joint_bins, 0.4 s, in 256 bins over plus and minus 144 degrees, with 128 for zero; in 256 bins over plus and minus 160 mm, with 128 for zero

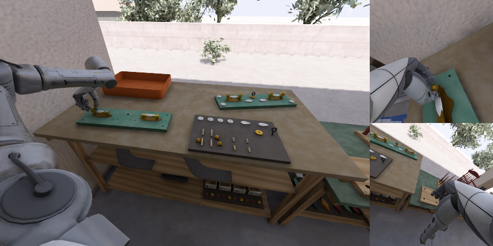R joints 15 137 -14 127 109 -36 35, 501 -450 255, 0 0 -100, 100 0 0, 104, tips 9 -10 133, 25 112 135, 7 113 135, -11 113 131. L joints 61 98 -79 88 75 -94 130, 452 783 68, 0 0 -100, 58 -82 0, 22, tips 15 -31 134, 26 -70 136, 7 -70 135, -11 -44 71. Torso joints 573. Base. Head 29 39. Camera 128 43 484, 68 38 -63, 49 -87 0

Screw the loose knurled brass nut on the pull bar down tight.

128 128 128 128 128 128 128 255 128 128 128 128 128 128 128 128 128 128 128 128 128 128 128 128 128 128 128 34 129 125 128 128 133 128 128 132 128 128 128 128 128 128 128 128 128 128
